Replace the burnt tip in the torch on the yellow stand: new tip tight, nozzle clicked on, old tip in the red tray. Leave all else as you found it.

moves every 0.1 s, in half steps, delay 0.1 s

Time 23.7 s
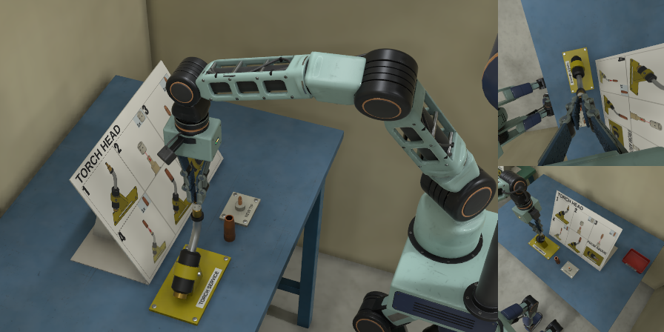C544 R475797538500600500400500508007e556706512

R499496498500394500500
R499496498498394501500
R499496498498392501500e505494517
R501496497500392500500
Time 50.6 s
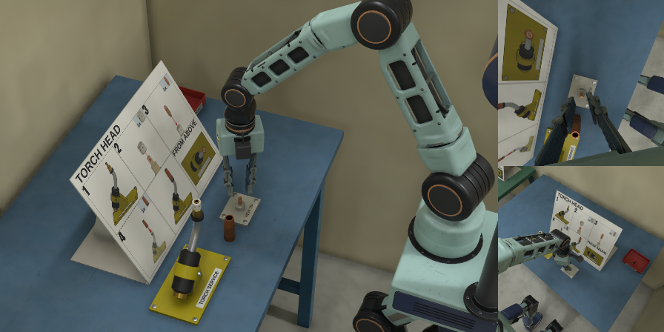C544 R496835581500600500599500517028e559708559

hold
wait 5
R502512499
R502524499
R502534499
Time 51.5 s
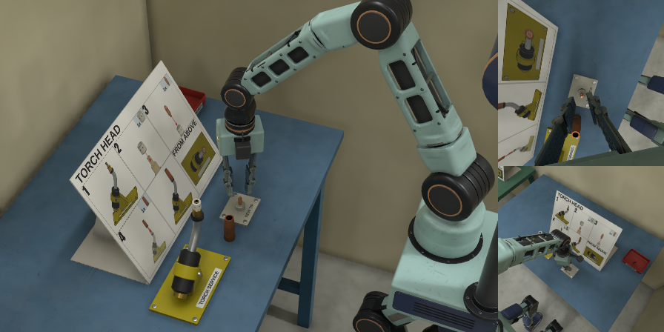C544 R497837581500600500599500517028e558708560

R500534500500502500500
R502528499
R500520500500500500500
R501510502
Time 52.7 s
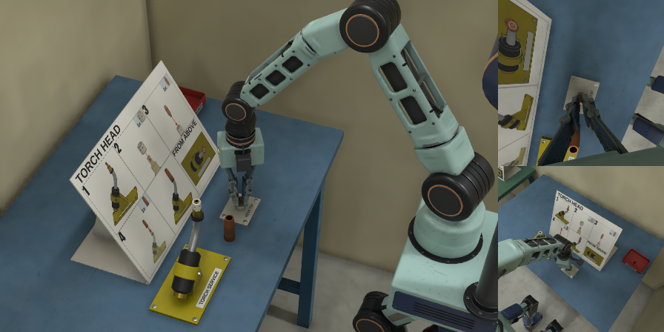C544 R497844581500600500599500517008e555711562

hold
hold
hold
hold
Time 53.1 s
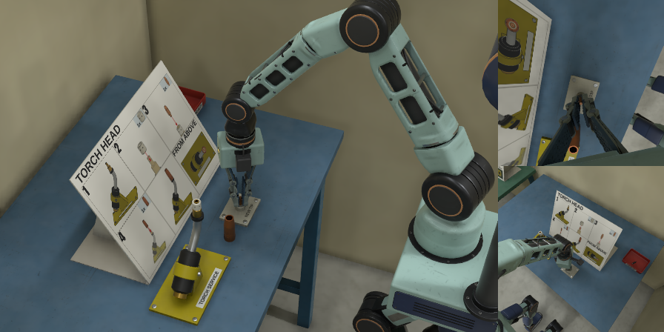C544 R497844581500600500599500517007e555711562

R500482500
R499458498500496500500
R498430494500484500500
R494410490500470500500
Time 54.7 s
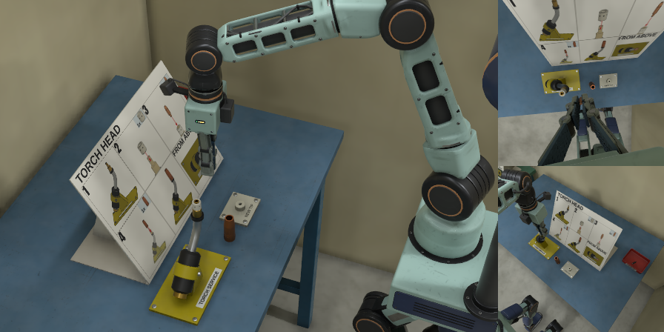C544 R479787546500600501512499599007e565701549

R476490449498482501500
R486498469
R492500486
hold
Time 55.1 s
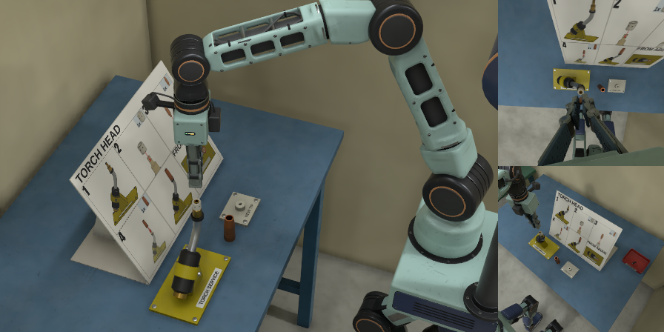C544 R475786538500600500504500600007e562703548

hold
hold
hold
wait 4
R501518502
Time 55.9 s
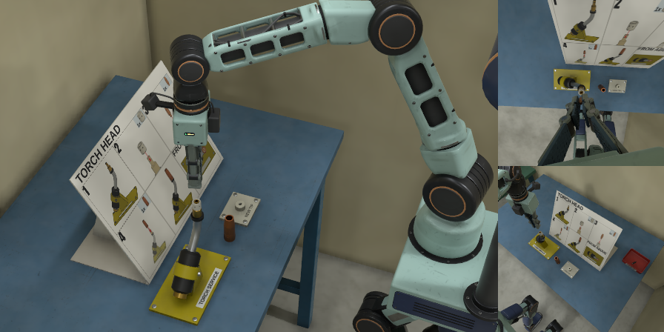C544 R475786538500600500504500600007e562703548

R501534502
R501540502
R501538502
R500528500
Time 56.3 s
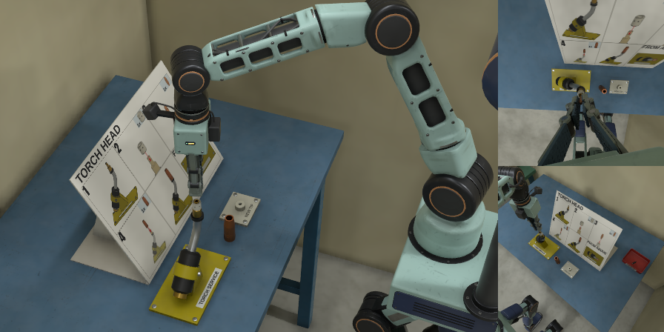C544 R475794538500600500504500600007e560704549

R500518500
R500512500
R500510500
R500508500
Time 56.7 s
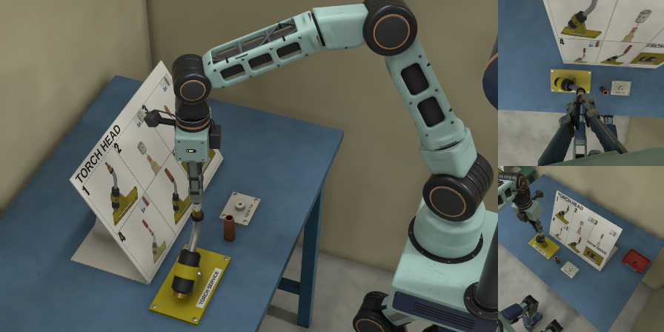C544 R475797538500600500504500600007e560704549

hold
hold
R500506500500544500500
R500506500500588500500
R500506500499604498500
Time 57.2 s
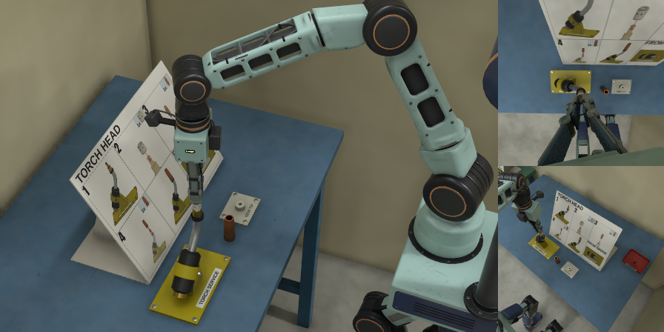C544 R475797538500600500526500596007e560703547

R500506500499604498500
R500504500499606498500
R500504500499606498500
R500504500499606498500
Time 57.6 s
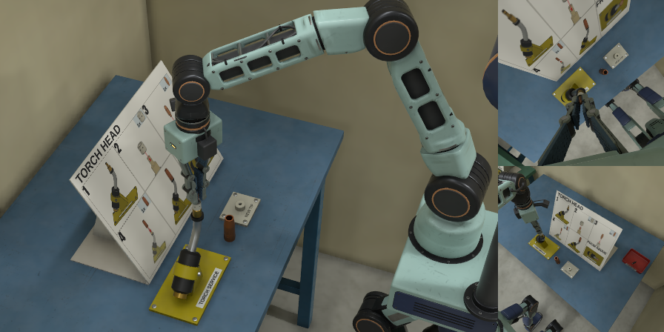C544 R475797538500600500586500551007e560703543

R500504500497606499500
R500504500498606501500
R500504500500608500500
R500504500499608498500
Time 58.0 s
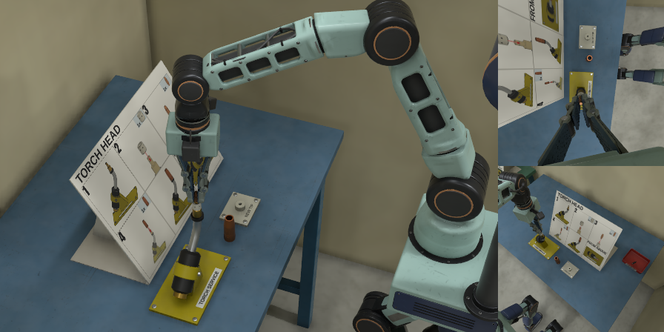C544 R475797538500600500594500465007e560702540

R500504500499608498500
R500504500499604498500
R502504499499606498500
R502504499499606498500
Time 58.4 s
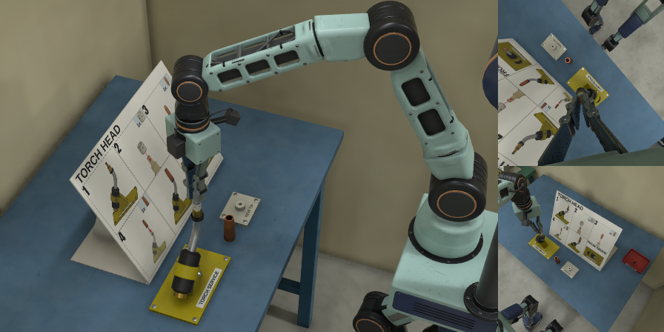C544 R475797538500600500541500409007e560702536

R502504499498606501500
R502504499497606499500
R502504499499606498500
R502502499499608498500
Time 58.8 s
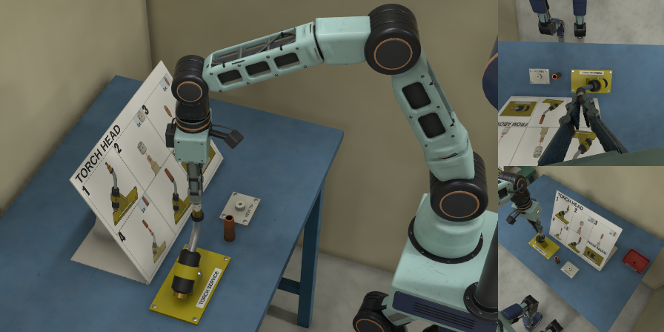C544 R475797538500600500474500403007e560702533

R502502499499608498500
R501502497499606498500
R501502497497604499500
R501502497497604499500
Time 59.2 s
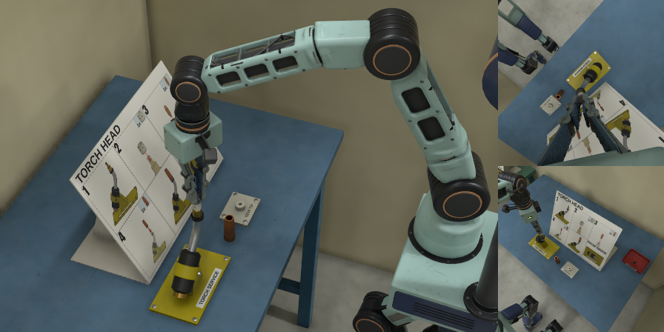C544 R475797538500600500408500460007e559702530

R501502497497604499500
R501502497500606500500
R501502497500606500500
R499502498498604501500
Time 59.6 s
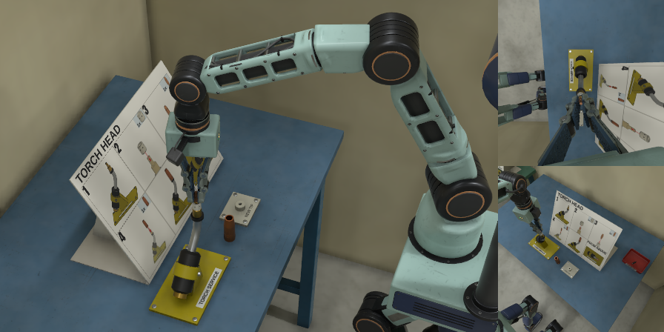C544 R475797538500600501407500537007e559702527

R499502498497606499500
R499502498499604498500
R499502498500606500500
R499502498500606500500
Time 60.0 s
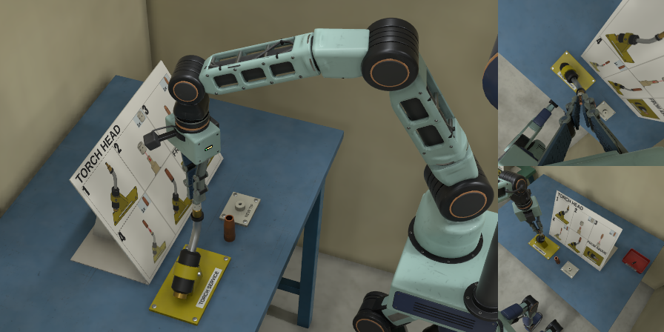C544 R475797538500600500461500592007e558703523

R499502498500596500500
R499502498500560500500
hold
R499500498500504500500
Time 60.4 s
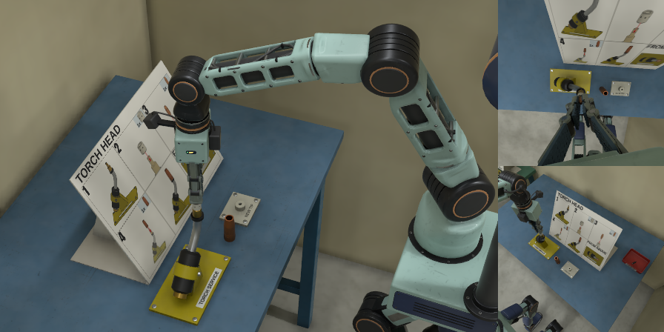C544 R475796538500600500507500600007e558703521

hold
hold
R499502498500498500514
hold
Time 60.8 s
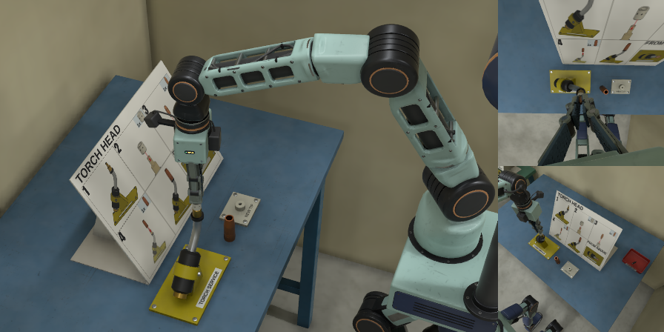C544 R475796538500600500508500600008e558703521

hold
hold
R501498502500492500500
R500498500500454500500
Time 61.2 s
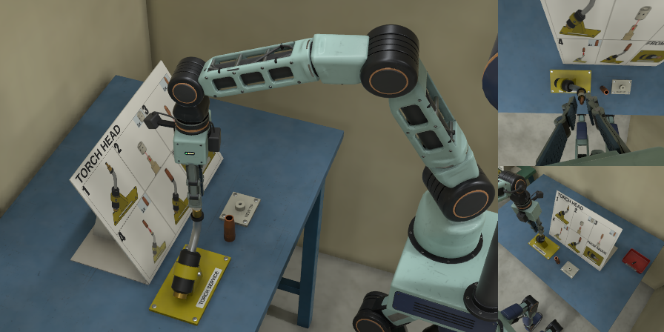C544 R475797538500600500506500600021e558703521

R500500500500412500500
R500500500500392500500
R501500502500390500500
R500500500500388500500
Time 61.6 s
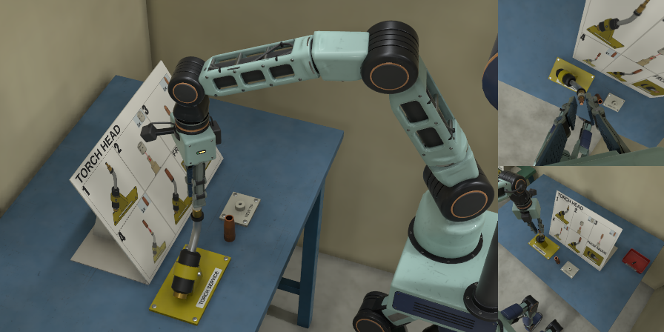C544 R475797538500600500437500578021e559702524

R500500500500388500500
R500500500500388500500
R500500500500388500500
R500500500498388501500
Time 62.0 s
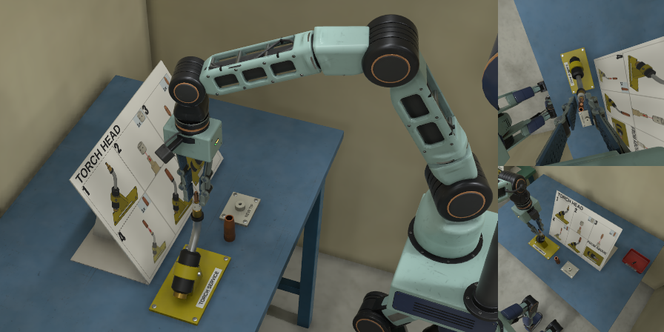C544 R475797538500600501400500504021e559702528

R500500500498390501500
R500500500500390500500
R500500500501388502500
R500500500501388502500
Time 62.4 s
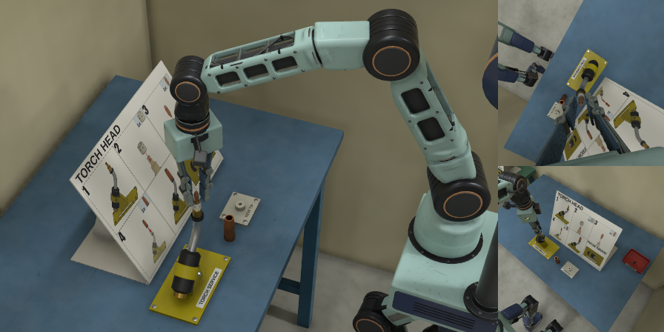C544 R475797538500600500430500429021e560702532

R501500502500390500500
R500500500500388500500
R500500500500388500500
R500500500501390502500
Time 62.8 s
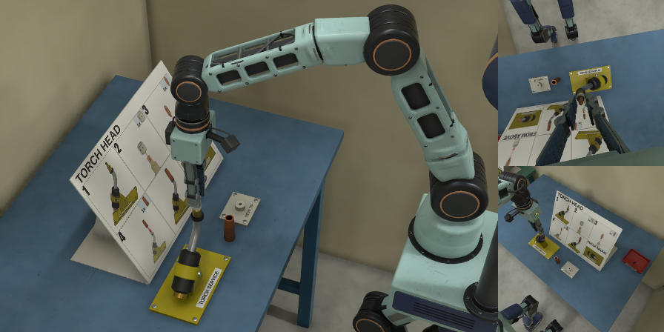C544 R475797538500600500496500400021e560702535

R500500500501390502500
R501500502502388499500
R500500500502388499500
R500500500500388500500
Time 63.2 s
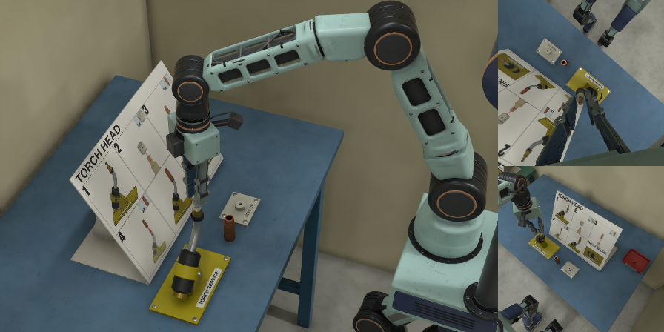C544 R475797538500600500578500438021e560702539

R500500500500390500500
R500500500501388502500
R500500500501390502500
R501500502500390500500
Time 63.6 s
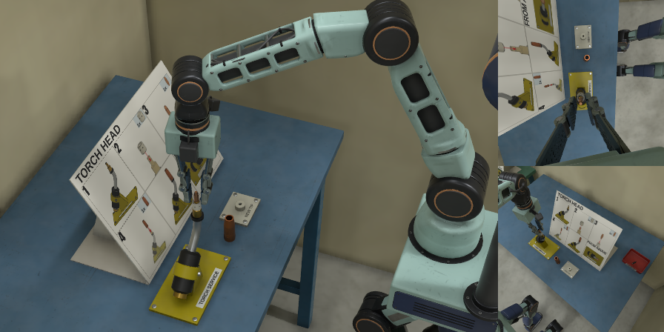C544 R475797538500600500600500506021e560702542

R501500502500388500500e498502512
R500500500500388500500
R501500497501388502500
R500500500501388502500
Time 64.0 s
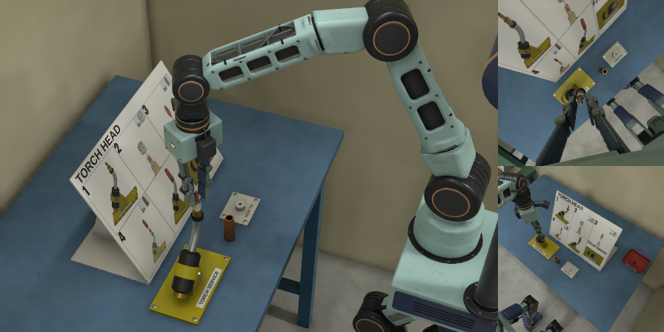C544 R476797538500600500563500578021e560703545

R500500500500396500500
R498500501500434500500
R498500501
hold
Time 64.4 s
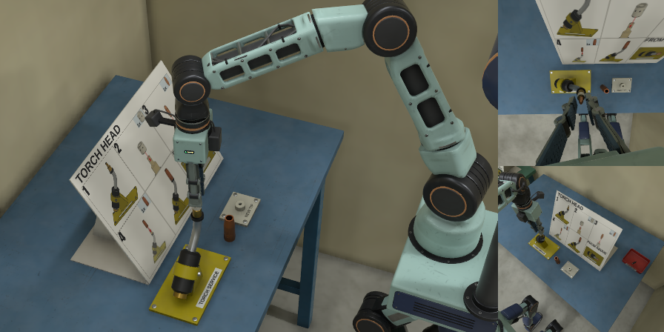C544 R475797538500600500507500600021e560704548

hold
R500500500500500500479
hold
hold
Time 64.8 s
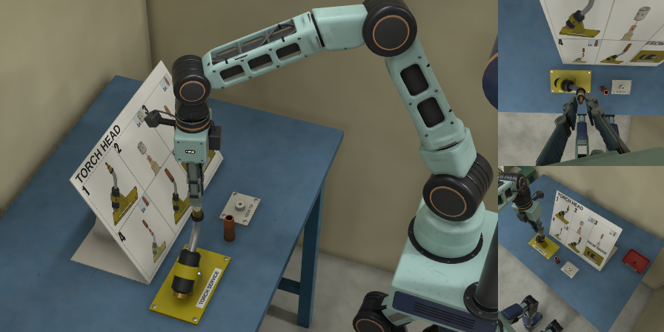C544 R476797538500600500507500600010e560704548

hold
hold
hold
hold
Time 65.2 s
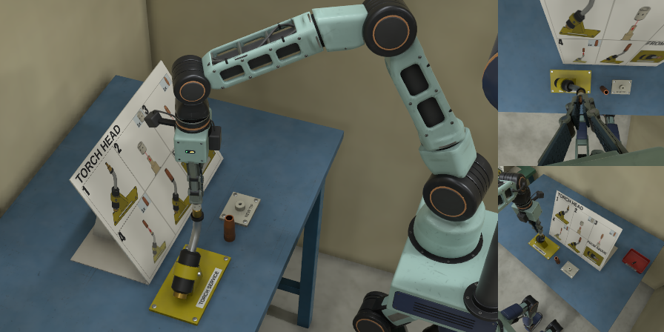C544 R476797538500600500507500600007e560704548

hold
R500500500500524500500
R500500500500568500500
R500500500500600500500
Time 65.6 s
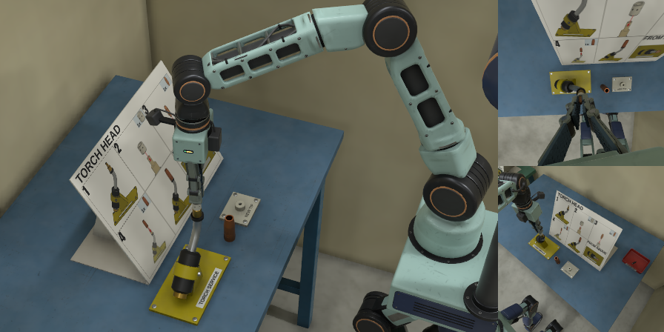C544 R476797538500600500530500595007e560703547

R500500500499610498500
R500500500499612498500
R500500500499610498500
R500500500500610500500
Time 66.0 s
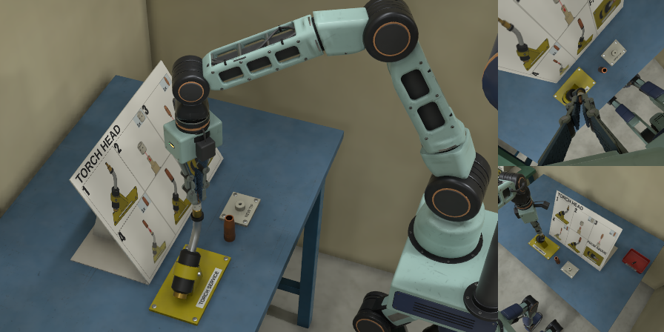C544 R475797538500600500590500543007e560703543

R500500500500612500500
R500500500497612499500
R502500499497610499500
R502500499500610500500
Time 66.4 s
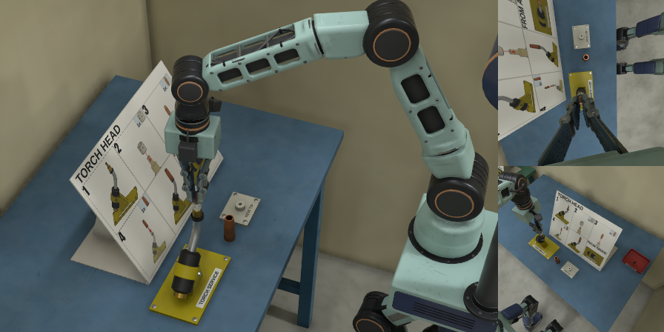C544 R475797538500600500592500461007e560702539

R502500499499610498500
R502500499499612498500
R502500499499610498500
R502500499499610498500
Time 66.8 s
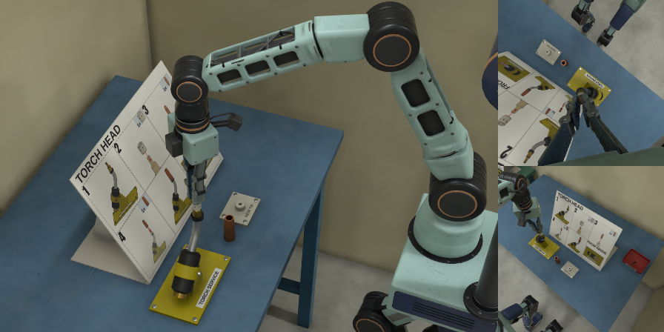C544 R475797538500600500534500406007e560702535

R502500499499610498500
R502500499499610498500
R502500499499610498500
R502500499497612499500
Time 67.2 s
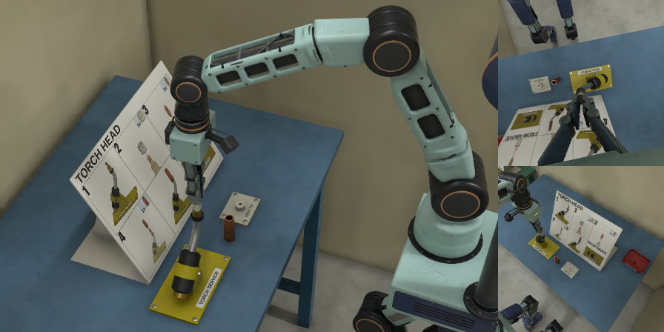C544 R475797538500600500444500417007e560702532

R501500497497612499500
R501500497499610498500
R501500497500610500500
R501500497498612501500
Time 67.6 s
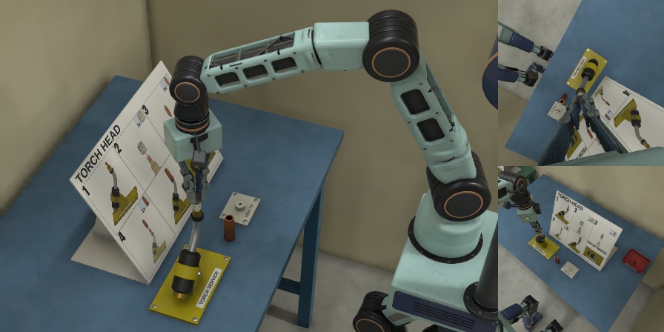C544 R475797538500600501401500486007e559702529

R501500497497610499500
R501498497499610498500
R501498497500610500500
R501498497500612500500
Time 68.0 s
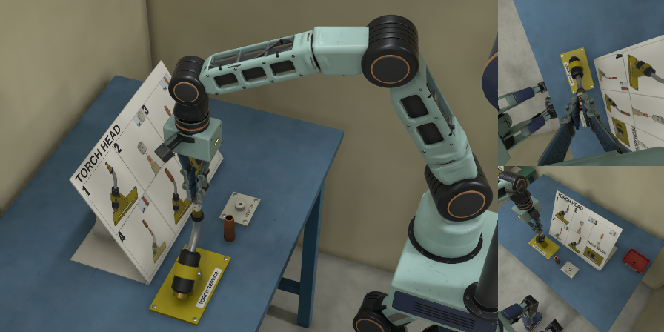C544 R475797538500600500423500564007e559702525

R499498498500612500500
R499498498500610500500
R499498498498610501500
R499498498500584500500
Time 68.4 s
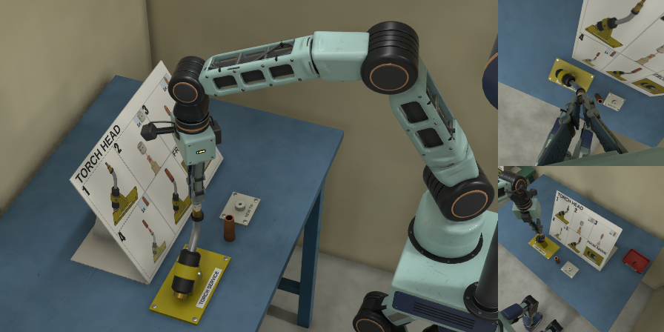C544 R475797538500600500493500600007e558703522

R499498498500542500500
hold
hold
R499498498500498500514
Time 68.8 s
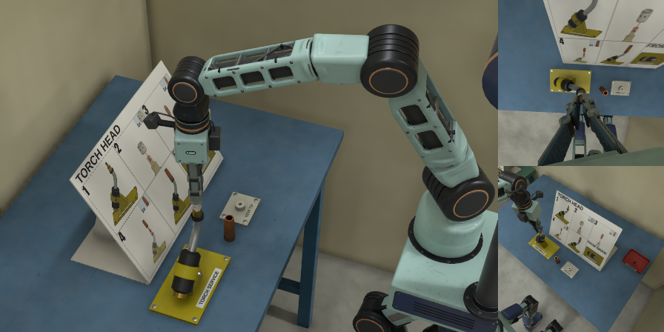C544 R475797538500600500504499600007e558703521

hold
hold
hold
R501500502500492500500
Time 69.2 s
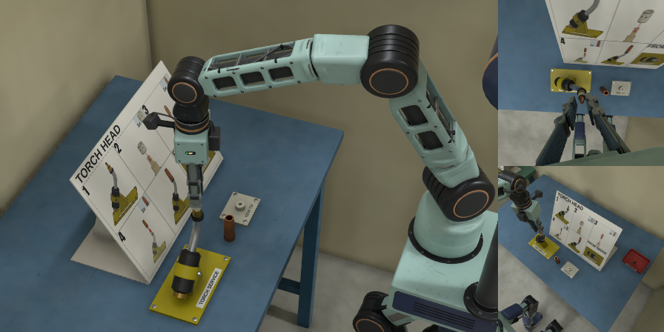C544 R475796538500600500503500600021e558703521

R501502502500454500500
R500502500500412500500
R500500500500392500500
R500498500500388500500
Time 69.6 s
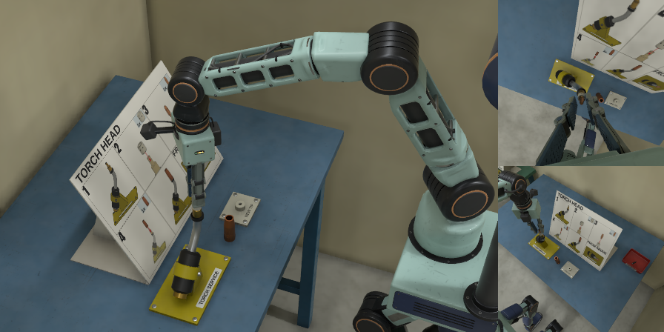C544 R475797538500600501451500587021e558702523

R500500500500388500500
R500500500500388500500
R500500500498390501500
R501500502500386500500
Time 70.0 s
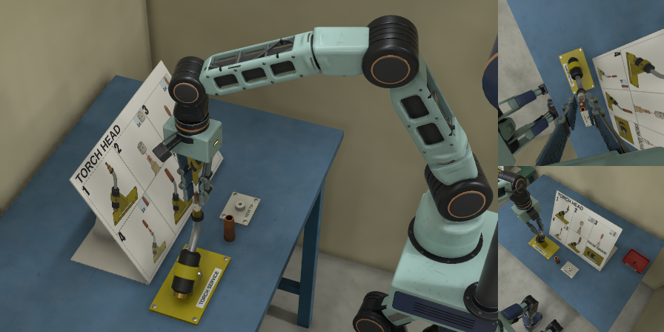C544 R475797538500600500401500512021e559702527

R501500502500388500500
R500500500500388500500
R500500500500388500500
R500500500501390502500
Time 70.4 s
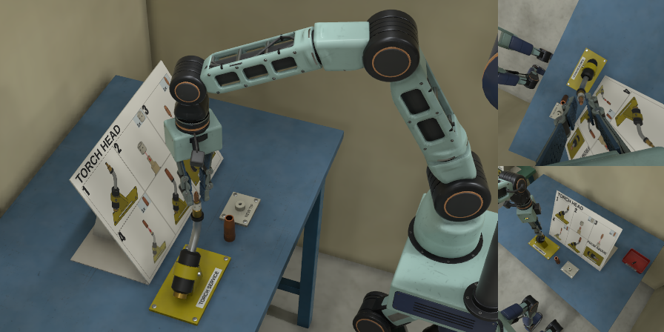C544 R475797538500600500419500441021e559702531

R499500498500390500500
R500500500500388500500
R500502500500388500500
R501500502500390500500
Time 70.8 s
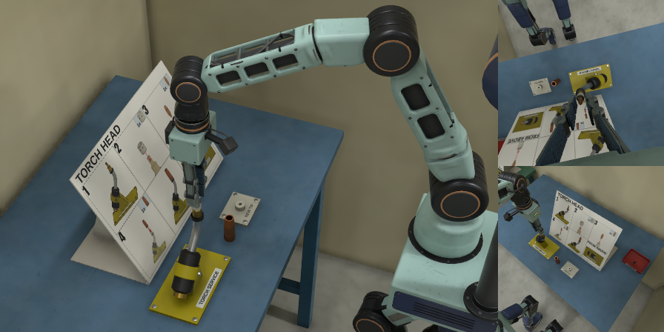C544 R476797538500600500500500400021e560702534

R500500500500390500500
R500500500500390500500
R500500500501388502500
R500500500501388502500
